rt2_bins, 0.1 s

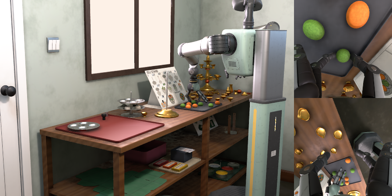R 489 -384 199, -1 0 -100, -100 0 1, 69, tips 0 -44 145, 23 101 131, 0 43 147, -23 101 131. L 585 -73 24, 6 -10 -99, 82 58 -1, 33, tips 0 27 145, 23 -99 132, 0 -24 146, -23 -99 132. Base. Camera -1413 1855 532, 79 -59 -17, -60 -80 0

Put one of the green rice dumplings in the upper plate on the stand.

0 128 128 128 128 128 128 115 128 128 128 128 128 128 128 128 128 128 128 128 128 128 130 128 128 128 219 128 128 128 128 129 129 128 128 128 128 129 129 128 128 128
